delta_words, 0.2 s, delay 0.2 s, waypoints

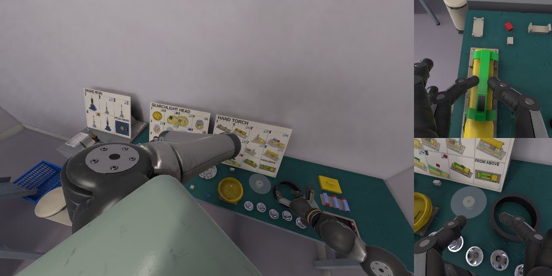R 352 614 247, -5 64 77, 100 1 6, 49, tips 0 -34 145, 23 103 129, 0 32 147, -23 100 131. L -383 680 453, -61 78 15, 31 5 95, 11, tips 0 15 145, 23 -78 145, 0 -13 147, -23 -78 145. Base. Head 46 46. Camera 764, 0 72 69, 100 0 0

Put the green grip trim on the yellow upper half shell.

R right 0 tipaway 0 open 1t500500500i500500499m500499500r500502498 L away 1 tipaway 0 close 11t500494498i500500500m500508497r500500500 B500500500 E498500
